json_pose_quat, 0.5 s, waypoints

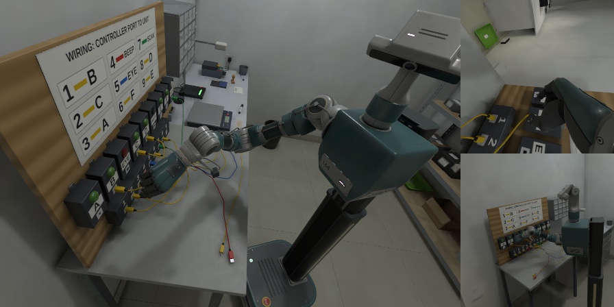R 644 -118 1024, 67 -30 -68, 49 87 9, 16, tips 15 25 124, 15 68 125, 7 44 74, -10 40 66, -22 40 60. Base. Camera 611 337 1562, -32 -69 -65, -94 30 15
{"arm": {"position": [0.644, -0.118, 1.024], "rotation": [0.398, 0.249, 0.881, -0.059], "gripper": 0.016, "thumb": [0.015, 0.025, 0.124], "index": [0.015, 0.068, 0.125], "middle": [0.007, 0.044, 0.074], "ring": [-0.010, 0.040, 0.066], "little": [-0.022, 0.040, 0.060]}, "base": [0.000, 0.000, 0.000]}

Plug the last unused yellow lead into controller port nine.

{"arm": {"position": [0.562, -0.076, 0.971], "rotation": [0.217, 0.485, 0.847, -0.004], "index": [0.015, 0.069, 0.125], "middle": [0.007, 0.043, 0.073], "little": [-0.021, 0.040, 0.060]}}
